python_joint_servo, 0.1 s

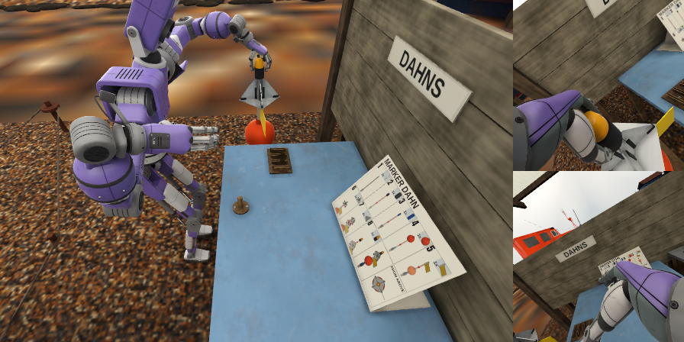R joints 14 55 80 115 112 -104 57, 262 -402 1290, 27 84 -47, 95 -31 0, 96, tips 15 -12 123, 21 106 124, 4 106 125, -13 107 122. L joints 144 85 -115 115 81 -64 27, 459 358 1118, 0 0 -100, -100 10 0, 56, tips 15 -12 124, 23 -82 125, 6 -82 125, -10 -40 66. Torso joints 482. Base. Camera 408 -927 1658, 1 71 -71, 100 -3 -2
right.servo_j([0.250, 0.967, 1.398, 2.006, 1.958, -1.823, 0.988])
right.gripper.move(0.096)
right.move_thumb(0.015, -0.012, 0.123)
right.move_index(0.021, 0.106, 0.124)
right.move_middle(0.004, 0.106, 0.125)
right.move_ring(-0.013, 0.107, 0.122)
left.servo_j([2.515, 1.484, -2.005, 2.014, 1.407, -1.121, 0.478])
left.gripper.move(0.056)
left.move_thumb(0.015, -0.012, 0.124)
left.move_index(0.023, -0.082, 0.125)
left.move_middle(0.006, -0.082, 0.125)
left.move_ring(-0.010, -0.040, 0.066)
torso.move(0.482)
base.move(0.000, 0.000, 0.000)

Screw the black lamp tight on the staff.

right.servo_j([0.246, 0.959, 1.390, 2.009, 1.951, -1.822, 0.982])
left.servo_j([2.491, 1.398, -2.014, 2.105, 1.157, -1.331, 1.107])
left.move_thumb(0.014, -0.011, 0.124)
left.move_ring(-0.010, -0.041, 0.066)
torso.move(0.484)
